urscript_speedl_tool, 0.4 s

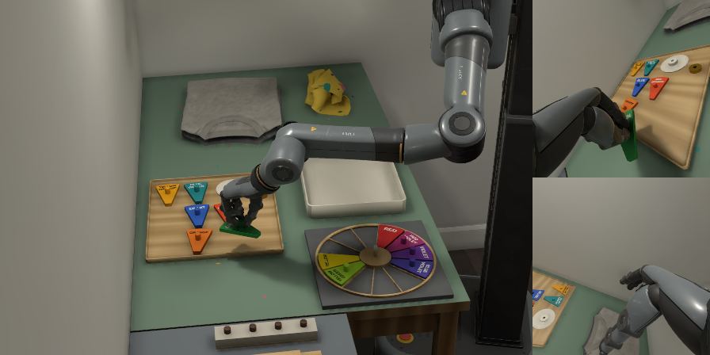R -92 701 2014, 0 100 0, -98 0 18, 96, tips 17 -13 122, 29 106 123, 6 107 125, -18 107 121. L -87 1088 1599, -6 100 3, 88 7 -48, 2, tips 16 -37 124, 24 -53 124, 6 -58 125, -13 -42 56. Base. Camera 1189, -2 52 85, 100 3 0

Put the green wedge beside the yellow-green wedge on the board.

speedl(in_tool([0.000, 0.000, 0.000, 0.00, 0.00, 0.00]), a=5) # right
rq_move(0) # right
set_thumb([0.000, 0.000, 0.000]) # right
set_index([0.000, 0.000, 0.000]) # right
set_middle([0.000, 0.000, 0.000]) # right
set_ring([0.000, 0.000, 0.000]) # right
speedl(in_tool([-0.047, 0.125, -0.016, 0.00, -0.08, -1.06]), a=5) # left
rq_move(255) # left
set_thumb([0.000, 0.000, 0.000]) # left
set_index([0.000, 0.000, 0.000]) # left
set_middle([0.000, 0.000, 0.000]) # left
set_ring([0.000, 0.000, 0.000]) # left
set_base([0.000, 0.000, 0.000])
